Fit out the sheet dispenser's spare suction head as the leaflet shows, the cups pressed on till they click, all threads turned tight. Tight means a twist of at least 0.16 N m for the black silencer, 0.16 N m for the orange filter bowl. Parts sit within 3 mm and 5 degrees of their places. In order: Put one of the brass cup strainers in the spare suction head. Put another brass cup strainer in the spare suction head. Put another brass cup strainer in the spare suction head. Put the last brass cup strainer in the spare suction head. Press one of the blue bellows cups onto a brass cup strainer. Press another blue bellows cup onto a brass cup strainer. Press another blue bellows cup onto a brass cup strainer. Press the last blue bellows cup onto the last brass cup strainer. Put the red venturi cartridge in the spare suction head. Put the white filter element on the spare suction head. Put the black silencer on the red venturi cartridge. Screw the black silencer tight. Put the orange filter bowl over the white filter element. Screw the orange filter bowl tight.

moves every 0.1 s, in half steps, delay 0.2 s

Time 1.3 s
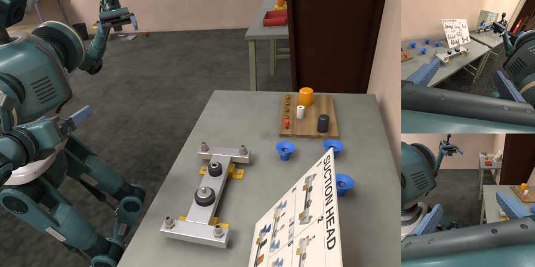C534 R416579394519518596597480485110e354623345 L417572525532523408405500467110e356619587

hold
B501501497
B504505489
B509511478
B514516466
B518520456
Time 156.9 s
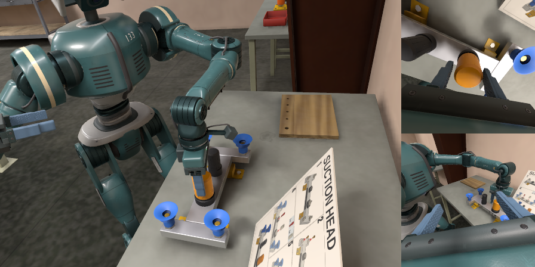C534 R407579392581518555558480421110e329623401 L481637391500600500488500401060e508581461

L500502500498398499479
L500502500500438500500
L500500500500486500500
L500500500502544501500
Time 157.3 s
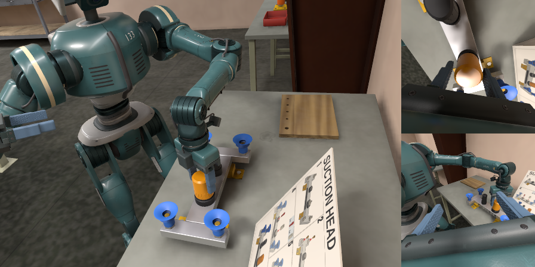C534 R407579392581518555558480421110e329623401 L481637390500600500570500429055e508582462

L500500500502588501500
L500500500500606500500
L500500500502610501500
L500500500502610501500
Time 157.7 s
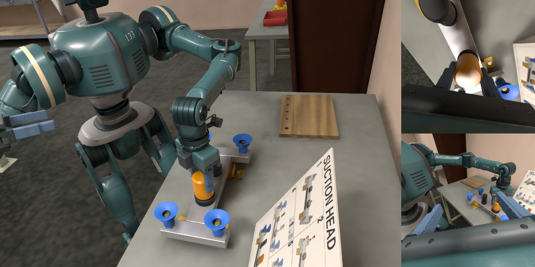C534 R407579392581518555558480421110e329623401 L482637390500600500552500414048e508582461

L500500500502610501500
L500500500503610499500
L500498500503608499500
L500498500503608499500
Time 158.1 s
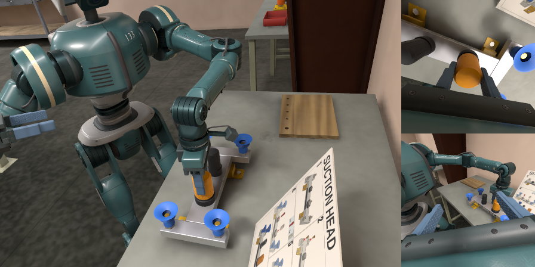C534 R407579392581518555558480421110e329623401 L481637390500600500483500401048e508581462

L500498500503610499500
L500498500503612499500
L500498500503612499500
L500498500501610498500
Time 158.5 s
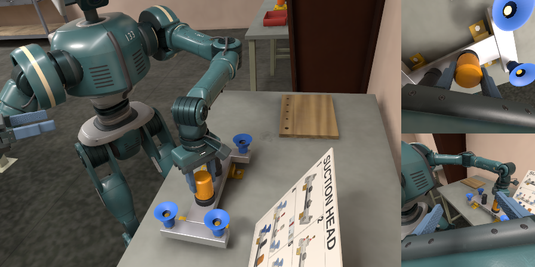C534 R407579392581518555558480421110e329623401 L481638390499600500412499453048e508581462

L500498500501610498500
L500498500501610498500
L500498500501610498500
L500498500500610500500
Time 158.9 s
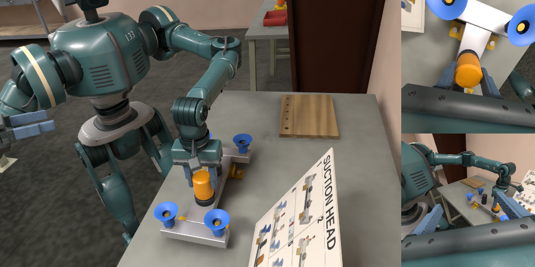C534 R407579392581518555558480421110e329622401 L481638390499600500405499533048e508580461

L500498500500612500500
L500498500500610500500
L500498500502610501500
L500498500502610501500
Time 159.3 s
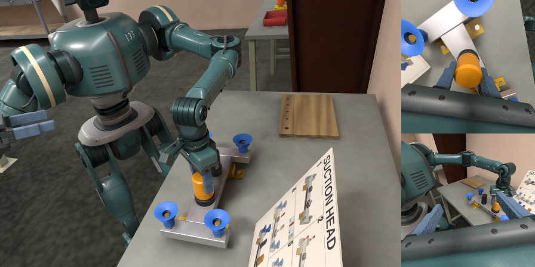C534 R407579392581518555558480421110e329622401 L481638390500600500459500591048e508579461

L500498500502612501500
L500498500503610499500
L500498500503610499500
L500498500503610499500
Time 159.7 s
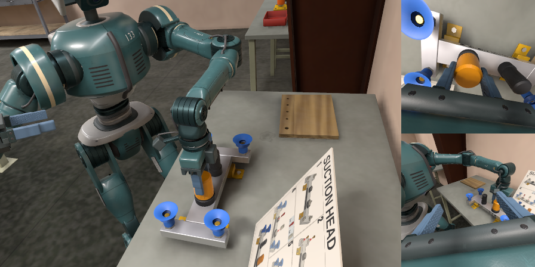C534 R407579392581518555558480421110e329622401 L481638390500600500539501592048e508579462

L500498500503610499500
L500498500503608499500
L500498500501602498500
L500498500501566498500
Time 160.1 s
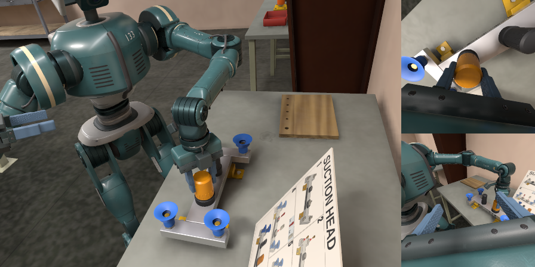C534 R407579392581518555558480421110e329623401 L481638390499600500594501534048e509579462

hold
hold
hold
hold
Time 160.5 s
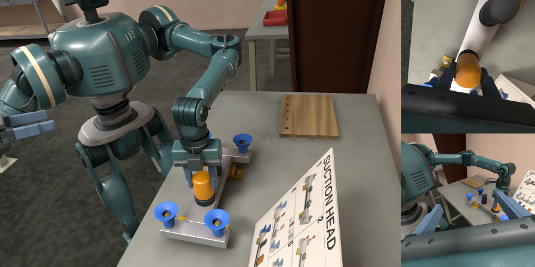C534 R407579392581518555558480421110e329623401 L481638391499600500599501486048e508579461

hold
L500496500
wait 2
L500496500501502498512
L500496500501498498500
L500496500499458497500
L500502500498414499500
L500502500500394500500
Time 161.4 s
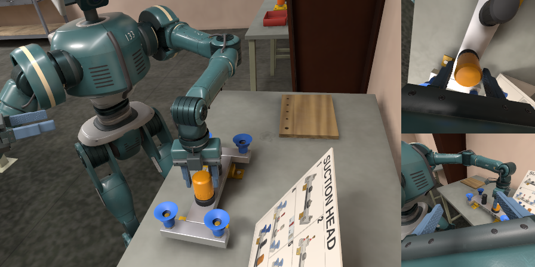C534 R407579392581518555558480421110e329622401 L481637390500600500600500491060e508578461

L500502500500390500500
L500500500500388500500
L499500502498390499500
L499500502498390499500
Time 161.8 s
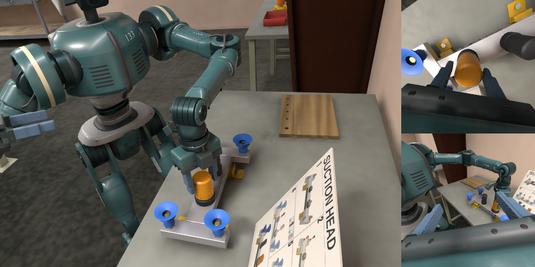C534 R407579392581518555558480421110e329623401 L481637390500600500577500563060e508579461

L500500500498390499500
L501500498500390500500
L500500500500390500500
L500500500498390499500
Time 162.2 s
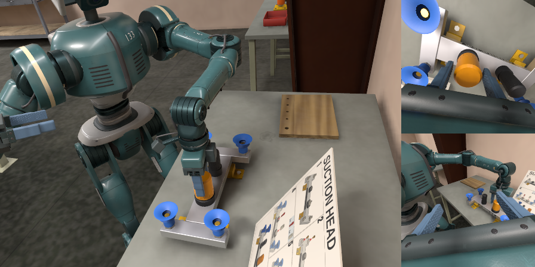C534 R407579392581518555558480421110e329623401 L481637390500600500507500600060e508579461

L500500500498390499500
L500500500498388499500
L500500500498388499500
L500500500498390499500
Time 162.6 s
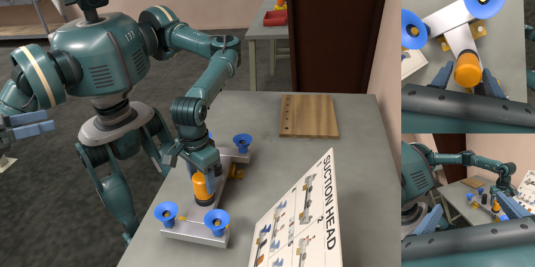C534 R407579392581518555558480421110e329623401 L481637390500600500439500580060e508579461

L500500500498390499500
L500500500498390499500
L500500500500390500500
L500502500500390500500
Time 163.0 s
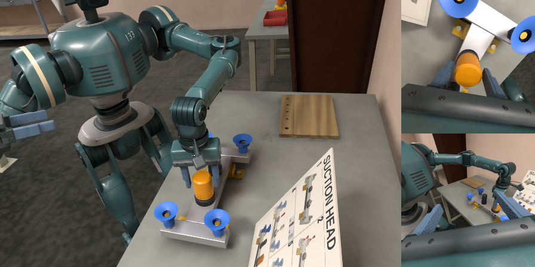C534 R407579392581518555558480421110e329623401 L481637390500600500400500498060e508579461

L500502500498390499500
L500500500498390499500
L500500500498390499500
L500500500498390499500
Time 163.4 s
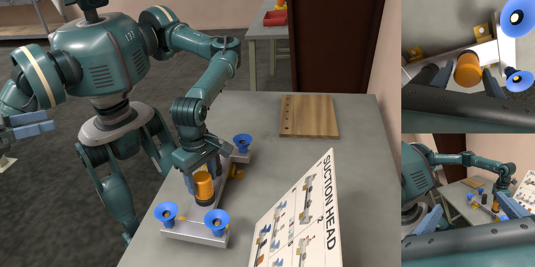C534 R407579392581518555558480421110e329623401 L481638390500600500433500426060e508580461

L497500501500388500500e499510502
L500500500500390500500
L500500500498390499500
L500500500498390499500
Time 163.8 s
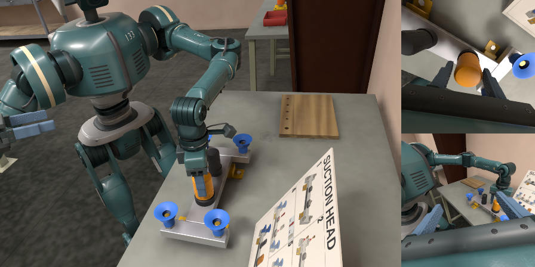C534 R407579392581518555558480421110e329622401 L481637390500600500509500400060e508581461

L500500500500396500479
L500500500500436500500
L500500500500488500500
L499500502500546500500
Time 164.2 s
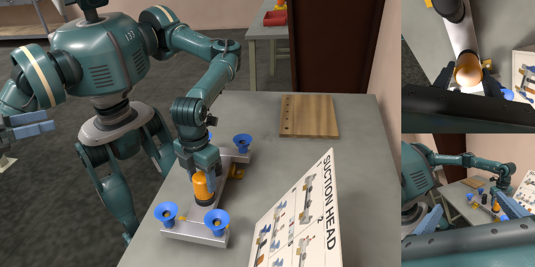C534 R407579392581518555558480421110e329622401 L481637390500600500575500434050e508582461

L499500502500588500500
L500500500502608501500
L500500500502610501500
L500500500502610501500
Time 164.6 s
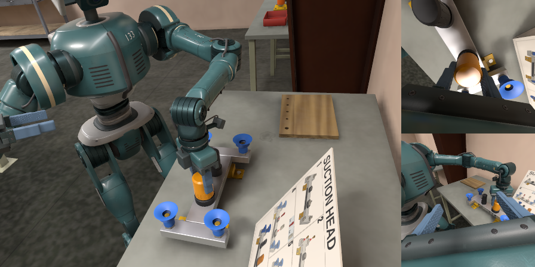C534 R407579392581518555558480421110e329622401 L481637390500600500543500410048e508582461

L500500500502610501500
L500500500502610501500
L500500500503610499500
L500500500503610499500
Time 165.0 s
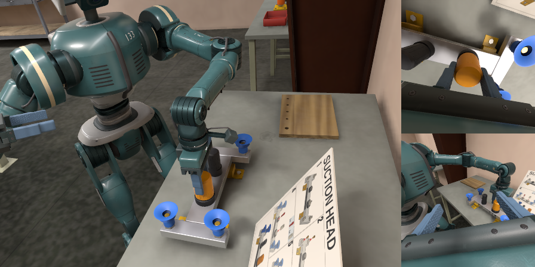C534 R407579392581518555558480421110e329622401 L481638390500600499473499404048e508581462

L500500500504610500500
L500500500503610499500
L501500498503610497500
L501500498503610497500
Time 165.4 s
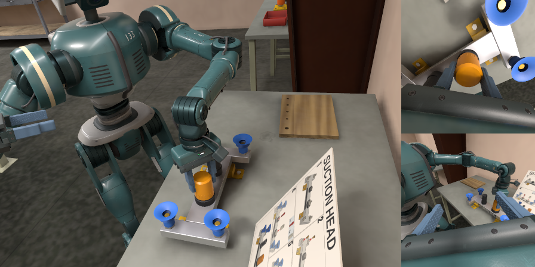C534 R407579392581518555558480421110e329622401 L481638391499600499407499463048e509580462

L499500497501610498500
L499500497501610498500
L499500497501612498500
L499500497501612498500
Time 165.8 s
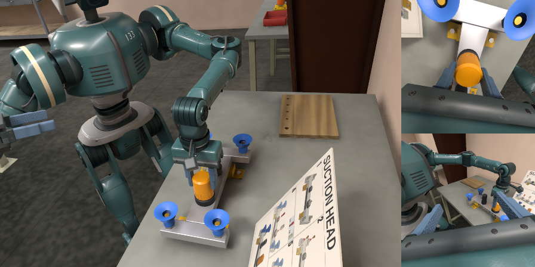C534 R407579392581518555558480421110e329622401 L481638391499600500409499542048e508580462

L498500499501610498500
L498500499500610500500
L498500499500610500500
L498500499500612500500
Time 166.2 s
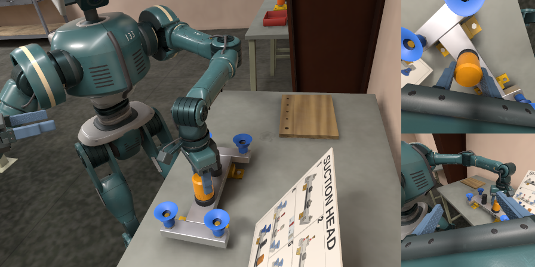C534 R407579392581518555558480421110e329622401 L482638391500600500459500591048e508579461

L498500499502610501500
L498500499502608501500
L497500501502612501500
L497500501503610499500
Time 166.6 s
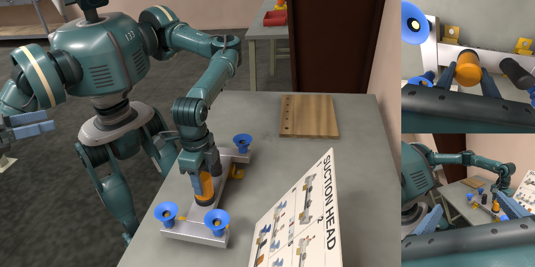C534 R407579392581518555558480421110e329622401 L482638390500600500548500588048e508579461

L497500501503610499500
L497500501503610499500
L499500502503604499500
L499500502503566499500
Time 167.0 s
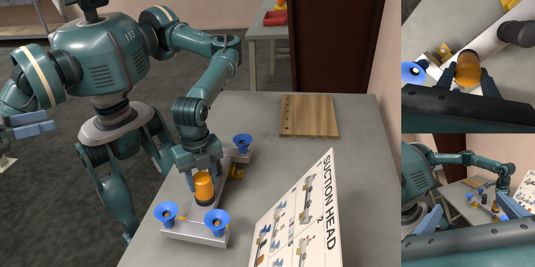C534 R407579392581518555558480421110e329622401 L481638390499600499597501525048e508579462

hold
hold
L499500502501500498500
hold
